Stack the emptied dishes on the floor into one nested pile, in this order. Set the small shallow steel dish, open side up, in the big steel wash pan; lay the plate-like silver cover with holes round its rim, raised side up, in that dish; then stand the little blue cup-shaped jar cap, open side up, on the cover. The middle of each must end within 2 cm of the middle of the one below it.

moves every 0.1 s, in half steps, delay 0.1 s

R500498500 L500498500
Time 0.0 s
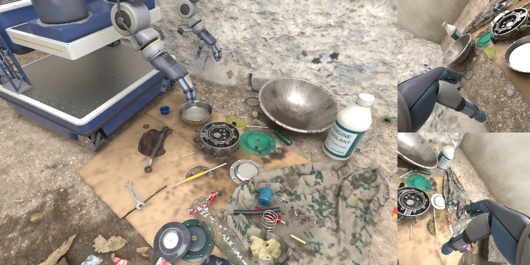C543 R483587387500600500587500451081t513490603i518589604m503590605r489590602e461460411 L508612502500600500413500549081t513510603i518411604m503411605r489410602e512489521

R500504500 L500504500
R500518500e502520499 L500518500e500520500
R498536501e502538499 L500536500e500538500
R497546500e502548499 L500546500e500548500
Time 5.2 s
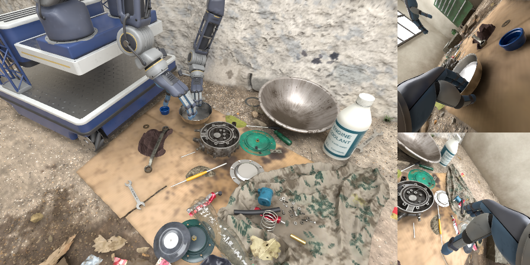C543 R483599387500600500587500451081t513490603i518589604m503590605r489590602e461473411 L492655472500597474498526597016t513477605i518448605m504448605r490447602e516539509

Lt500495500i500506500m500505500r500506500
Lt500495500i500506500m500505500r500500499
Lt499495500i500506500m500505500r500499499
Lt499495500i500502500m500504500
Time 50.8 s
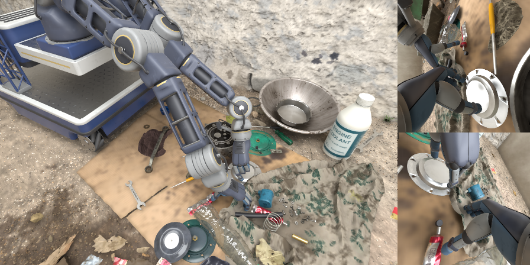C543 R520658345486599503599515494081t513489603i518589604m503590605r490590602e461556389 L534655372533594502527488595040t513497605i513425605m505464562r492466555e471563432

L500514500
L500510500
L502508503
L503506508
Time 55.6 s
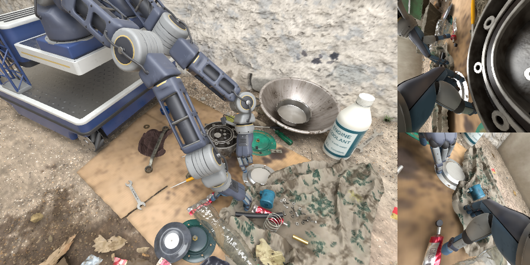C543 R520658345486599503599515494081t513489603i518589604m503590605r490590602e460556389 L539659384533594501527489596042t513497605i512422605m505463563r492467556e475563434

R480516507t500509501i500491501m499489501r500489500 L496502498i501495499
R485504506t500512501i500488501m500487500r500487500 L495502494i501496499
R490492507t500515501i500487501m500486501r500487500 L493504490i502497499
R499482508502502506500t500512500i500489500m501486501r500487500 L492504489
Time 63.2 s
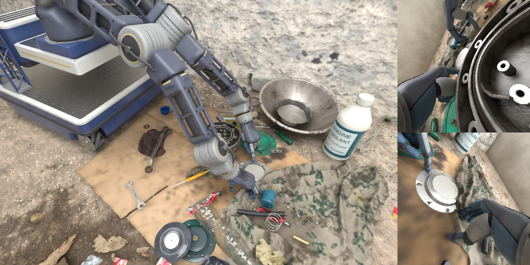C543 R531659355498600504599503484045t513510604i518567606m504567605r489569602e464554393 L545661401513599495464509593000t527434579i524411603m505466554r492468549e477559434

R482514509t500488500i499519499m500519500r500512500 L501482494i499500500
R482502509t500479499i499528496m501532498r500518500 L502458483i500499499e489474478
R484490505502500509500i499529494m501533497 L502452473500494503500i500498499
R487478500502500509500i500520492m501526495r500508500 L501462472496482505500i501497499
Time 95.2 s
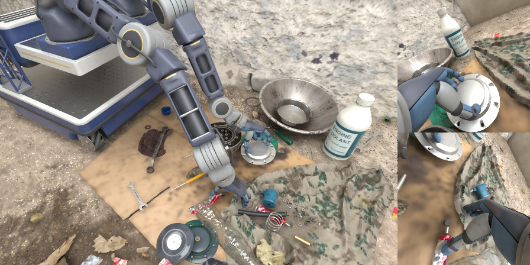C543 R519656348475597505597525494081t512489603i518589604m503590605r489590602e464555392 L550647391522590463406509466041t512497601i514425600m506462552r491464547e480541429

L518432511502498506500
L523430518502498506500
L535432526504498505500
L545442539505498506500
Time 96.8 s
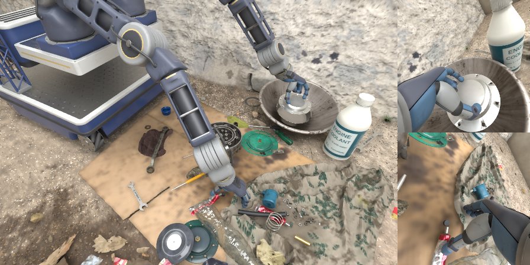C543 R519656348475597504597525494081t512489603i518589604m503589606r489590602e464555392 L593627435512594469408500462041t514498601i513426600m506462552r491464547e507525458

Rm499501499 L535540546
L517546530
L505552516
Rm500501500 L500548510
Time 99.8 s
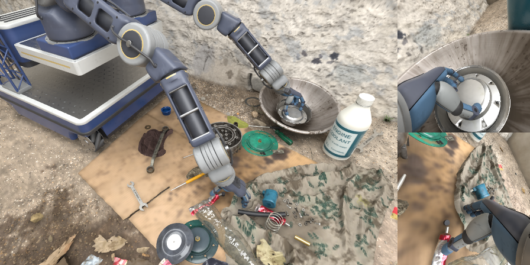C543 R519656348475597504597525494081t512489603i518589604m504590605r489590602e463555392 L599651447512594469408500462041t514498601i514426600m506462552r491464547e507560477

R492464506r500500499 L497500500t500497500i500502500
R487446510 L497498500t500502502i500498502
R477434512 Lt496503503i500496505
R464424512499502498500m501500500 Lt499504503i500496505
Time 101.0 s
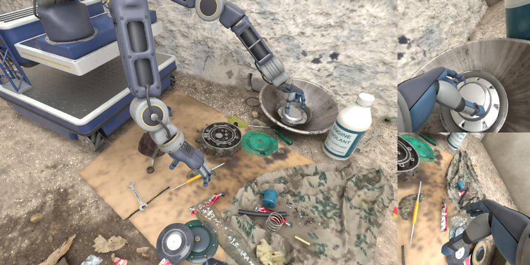C543 R488622346487599504595513472081t512489603i518589604m504590605r489590602e457500382 L599644445512594469408500462049t516503605i513421606m506462553r491464547e510548474

R442464486497514492500 L486440498m500501506r500502505
R450470487498512494500 L484448499m500500505r500501505
R452470489498512494500e484476499 L481450502t499501500e492436473
R450468490498512494500e484476499 L471452504e508426517
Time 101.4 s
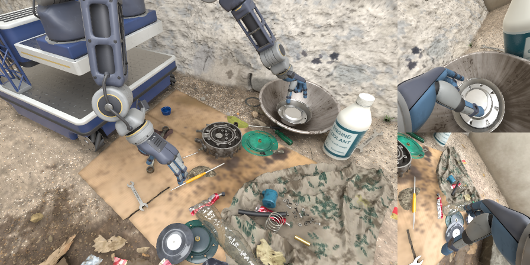C543 R475614343494600502592507461081t512489603i518589604m504590605r489590602e452491381 L597631445512594469408500462049t513503605i513419606m506464560r491467553e509531464

R450468490498512494500 L464452505e515420539
R449466489498512494500 L461450502r500500501e511424542
R464476492498510494500 L470464500e502448523
R482488496 L486484501
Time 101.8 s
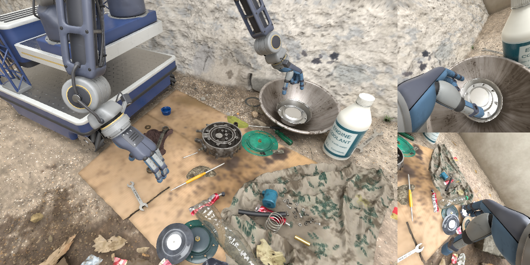C543 R464607340498600501588502453081t512489603i518589604m504590605r489590602e447486381 L590621445513594469408500461050t513504605i512419606m506464562r491466555e511515469

hold
hold
hold
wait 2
L500498503
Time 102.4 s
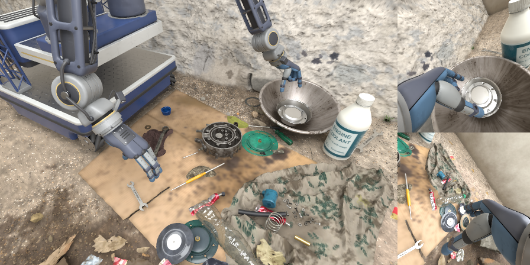C543 R462606340500600501587501451081t512489603i518589604m504590605r489590602e446485380 L588619445512594469408500462050t513504605i512419606m506464562r491466556e511512470

hold
L501498502
hold
hold
Li500499500m500500501
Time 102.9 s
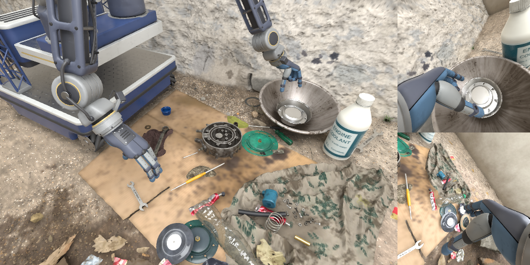C543 R462606340500600501587501451081t512489603i518589604m504590605r489590602e446485380 L589619446512594469408500462050t513504605i512419606m506464562r491466556e511512470

Li501498499m499500505
Lt500503499i504496499m499497520
Lt500505499i506495499m499478537
Lt500506499i506493498m500457537
Li504494498m500451521
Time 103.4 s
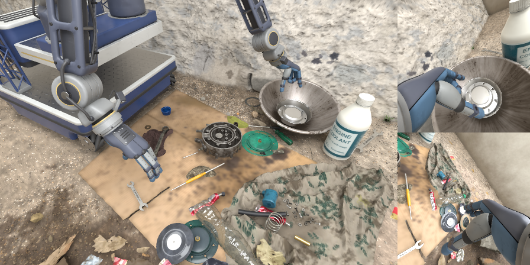C543 R462606340500600501587501451081t512489603i518589604m504590605r489590602e446485380 L588619446512594469408500462055t513506604i516417606m504460584r491466556e511512470

Lm502469505
Lm501484499
Lt500501500
Lm500497500
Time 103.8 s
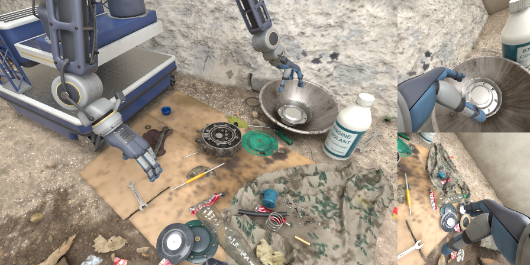C543 R462606340500600501587501451081t512489603i518589604m504590605r489590602e446485380 L588619446512594469408500462081t513510603i520414605m505413605r491466556e511512470

L482498503500496500500t500493501i500503500m500505500
L443500508504488502500t500495501i500503500
L410502510507482502500t500494501i500502500m500505500
L396502511508478504500i501498498m500504500
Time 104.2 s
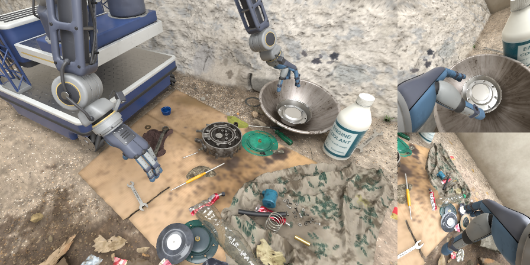C543 R462606340500600501587501451081t512489603i518589604m504590605r489590602e446485380 L583619446513595471409500458076t513506604i519419607m505415605r491466556e510509470

L394502512508478504500i501497498
L394500512508478504500i500496498
L395500514508478504500t500496500i500494498m500502500
L396502511509478506500t500500499m500500501
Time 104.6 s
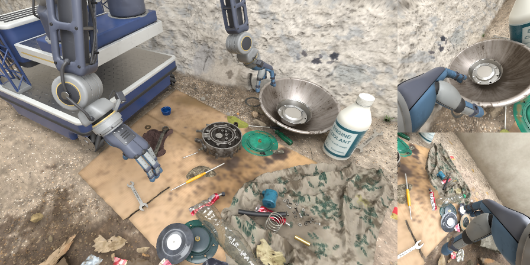C543 R462606340500600501587501451081t512489603i518589604m504590605r489590602e446485380 L561620449515597479417500444071t513503605i520421607m505418605r491466556e506501464

L396504511509478506500t500501500i500497498m500499500
L397502513508478504500i500498499m500499500e480492470
L397500513508478504500i500498498e482496473
L397502513508478504500i501497498
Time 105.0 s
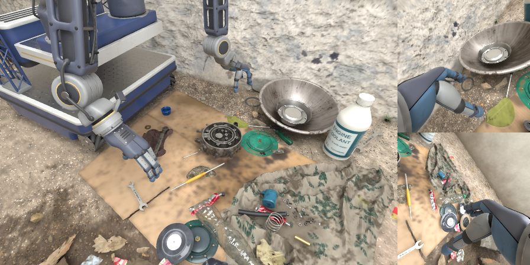C543 R462606340500600501587501451081t512489603i518589604m504590605r489590602e446485380 L539621452515598487427502432071t513503605i519420607m505418605r491466556e501497457

L396502511508478504500i501497498
L396502511509478506500t500498500i501493498m500501500
L397502513509478506500t500493501i500496499m500504500r500500499
L397506513508478504500t500487501i500499500m500507500r500500497
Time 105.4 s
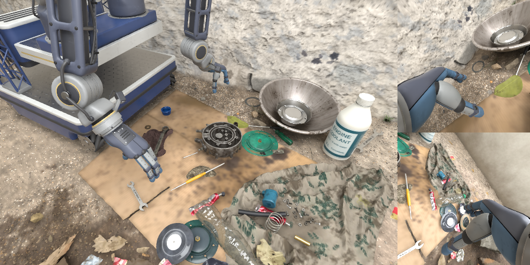C543 R462606340500600501587501451081t512489603i518589604m504590605r489590602e446485380 L517621454513599495439504421071t513503605i520420607m505418605r491466556e496497451

L398510514508476504500t500486501i500503501m500507500
L400516513508476504500t500506499i500497498m500496500r500500501
L402522513506478505500m500494500e490538473
L412526513506484505500i500495498e491546474
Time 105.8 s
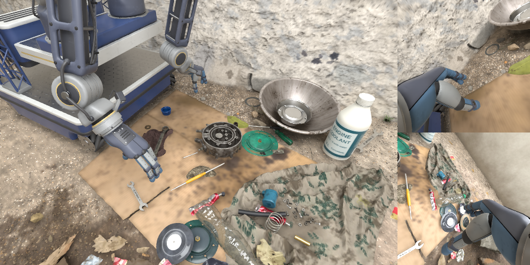C543 R462606340500600501587501451081t512489603i518589604m504590605r489590602e446485380 L495624457511599503453508412057t513492606i520420607m505424605r491466553e492501443

L420532513505486504500i500500499e491550474
L424538512504486502500i500502500
L425542514504486502500
L427544513505486504500
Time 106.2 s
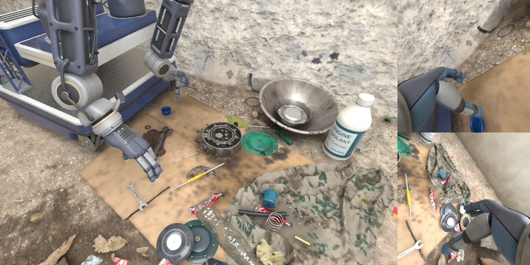C543 R462606340500600501587501451081t512489603i518589604m504590605r489590602e446485380 L477631460508599508464510407072t513502605i520418605m505418605r491466555e490512437

L430546513505486504500
L430548513505486504500
L440540510504488502500
L466520505
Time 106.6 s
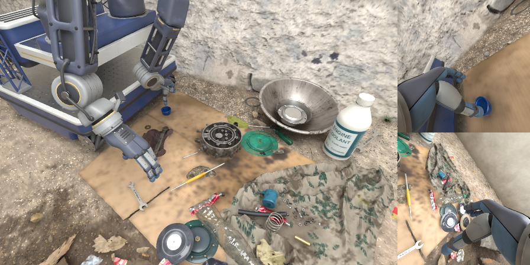C543 R462606340500600501587501451081t512489603i518589604m504590605r489590602e446485380 L461641463504599513473513405072t513503605i520418605m505418605r491466555e485526432

hold
hold
hold
hold
L503526498t500497500i500504500m500503500
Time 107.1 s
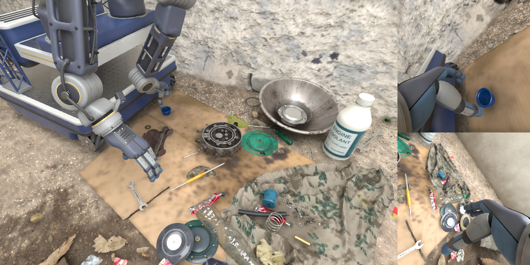C543 R462606340500600501587501451081t512489603i518589604m504590605r489590602e446485380 L457643464504599513476514404072t513503605i520418605m505418605r491466555e484530431

L505552496i500503501m500502500
L502558499t500492501i500505501m500504500r500500498
L499546498t500498500i500502500m500501500r501500500
L500536500t500495501i500503500m500503500r500500499
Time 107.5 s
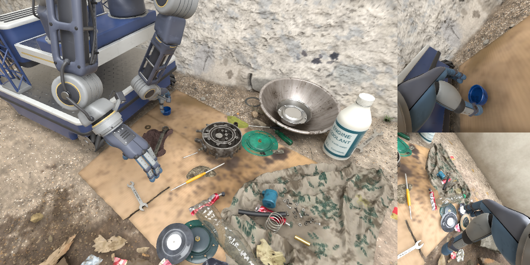C543 R462606340500600501587501451081t512489603i518589604m504590605r489590602e446485380 L458652463504599514476514404065t513499605i520422606m505421605r491466555e483537431

L500526500t500501500i500498500m500501500r500500501
L500514500t500496500i500501500m500504500r500499500
Lt500501500i500500499m500501500r500500501
Lt500497500i500503500m500503500r500500499
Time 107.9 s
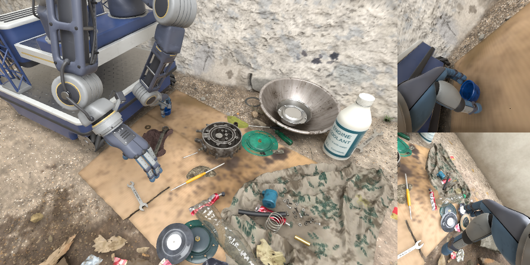C543 R462606340500600501587501451081t512489603i518589604m504590605r489590602e446485380 L457658463504599514476514404060t513496605i520423606m505423605r492466555e481543431

Lt500504499i500499500m500498500r500500501
Lt500498499i500506500m500506500
Lt500491500i500511500m500512500r500500501
Lt500489500i500511500
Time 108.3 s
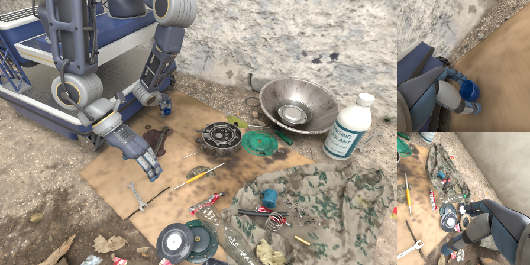C543 R462606340500600501587501451081t512489603i518589604m504590605r489590602e446485380 L458658463504599513476514404055t513495605i520427606m505427605r492466556e481543431

Lt500489500m500505500
Lt500502500i500505500m500504500
L500500500t500499499i500502499m500503499
Lt500494499i500503499m500505499r500500498
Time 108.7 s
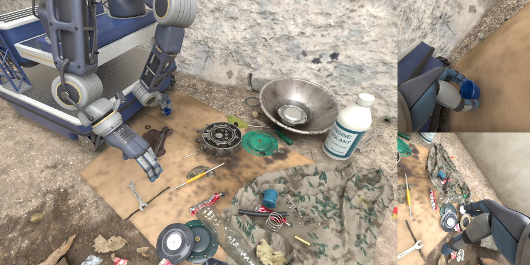C543 R462606340500600501587501451081t512489603i518589604m504590605r489590602e446485380 L458658463504599513476514404041t513489605i520436606m505436606r492466556e481543431

Lt501487498i500503499
Lm500504499r500500497
Lt501487499i499506500m500506499
Lm500507499r500500498
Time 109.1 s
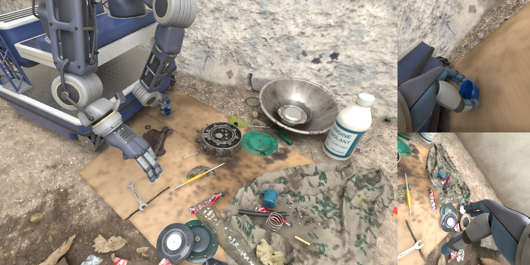C543 R462606340500600501587501451081t512489603i518589604m504590605r489590602e446485380 L458658463504599513476514404039t513487604i520436605m505436605r492466553e481543431

Lm500507498r500500498
Lr500500498
L502494499
L504466499t500488498r500500498
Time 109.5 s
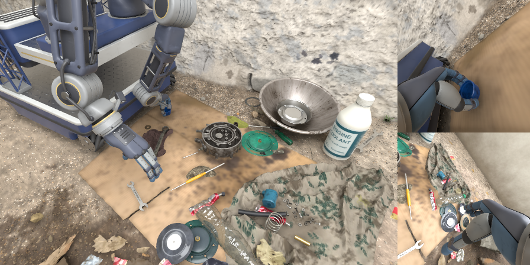C543 R462606340500600501587501451081t512489603i518589604m504590605r489590602e446485380 L458658463504599513476514404038t513488605i520436606m505437605r492466551e481543431

L509436498
L522420496500506500500
L538416494500512500500r500499498e524416512
L551416491501516502500
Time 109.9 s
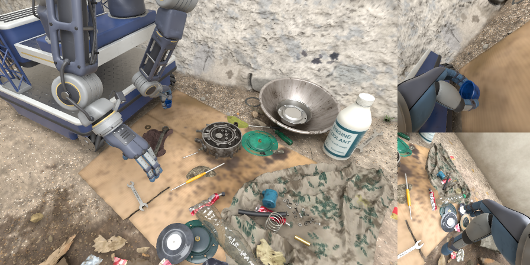C543 R462606340500600501587501451081t512489603i518589604m504590605r489590602e446485380 L461645463504599513473514405038t513488605i520437606m505437605r492466549e484532431

L561418491501518502500
L573428490501522502500
L583442490501526502500r500499499
L590460490501530502500
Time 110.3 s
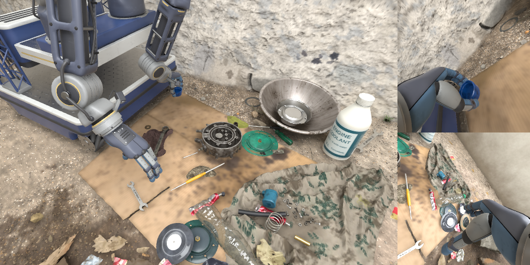C543 R462606340500600501587501451081t512489603i518589604m504590605r489590602e446485380 L475629461505599513459514410038t513488605i520437606m505437605r492465547e488513436

L596474488501534502500
L600482487501536502500
L603486487501536502500
L604486489501536502500e521480532
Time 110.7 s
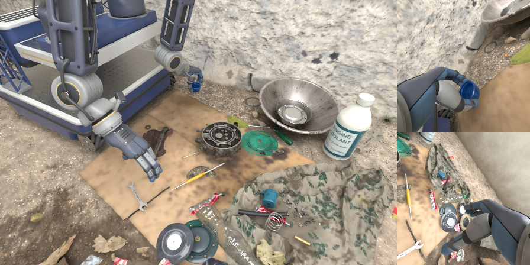C543 R462606340500600501587501451081t512489603i518589604m504590605r489590602e446485380 L496623458506599513438514423038t513488605i520437606m505437605r492464547e491503441

L604486489501536502500
L604488489501536502500
L603488487501538502500
L605486486501538502500
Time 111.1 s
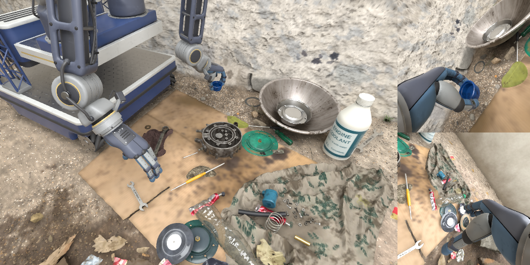C543 R462606340500600501587501451081t512489603i518589604m504590605r489590602e446485380 L518621456507599512419513443038t513488605i520437606m505437605r492464547e495499448

L606486488500536500500
L604486489500536503500
L604486489500536503500
L604486489501536502500
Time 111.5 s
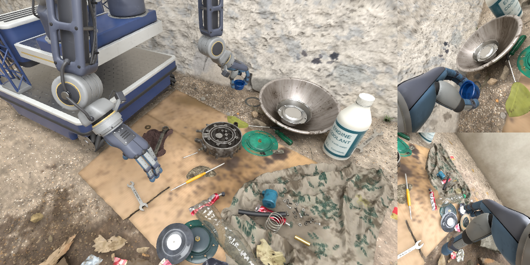C543 R462606340500600501587501451081t512489603i518589604m504590605r489590602e446485380 L541619453508599511406512467038t513488605i520437606m505437605r492464547e498496454

L603488487501536502500
L603490487501536502500e526516538
L603492487500536503500
L600500487498534501500
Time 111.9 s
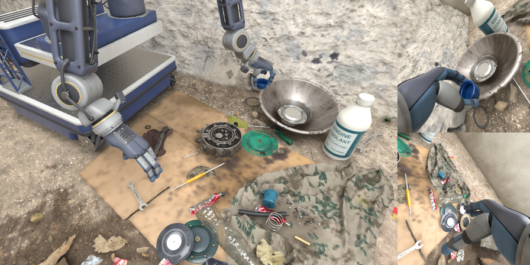C543 R462606340500600501587501451081t512489603i518589604m504590605r489590602e446485380 L563617451509599510401510493038t513488605i520437606m505437605r492464547e503498461

L598510484500530500500
L595524483500522500500
L591532481500518500500
L585544483500516500500
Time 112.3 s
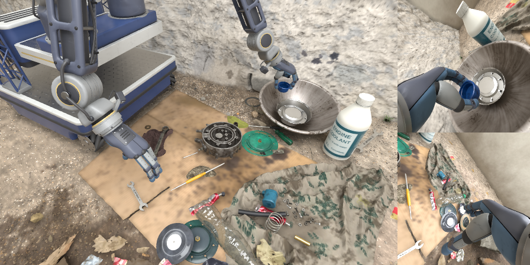C543 R462606340500600501587501451081t512489603i518589604m504590605r489590602e446485380 L585620447510599508401509512038t513488605i520437606m505437605r492464547e508508464

L576550485500516500500
L556552488500510500500
R500498500 L534552492499504498500
L515556496
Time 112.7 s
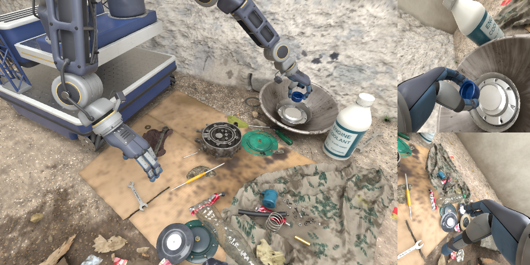C543 R462606340500600501587501451081t512489603i518589604m504590605r489590602e446485380 L598631445510599508403508522038t513488605i520437606m505437605r492464547e507533460

L505554504499500498500
L498534501
L498512501
hold
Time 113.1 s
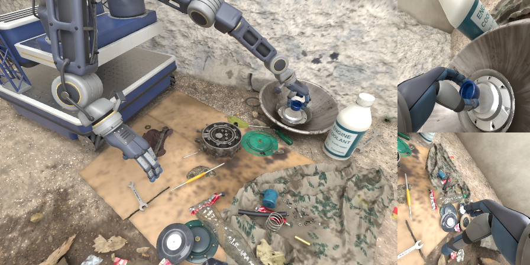C543 R462606340500600501587501451081t512489603i518589604m504590605r489590602e446485380 L599641445510599507403508522038t513488605i520437606m505437605r492464547e504550461

hold
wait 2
L501496502
L501494502
hold
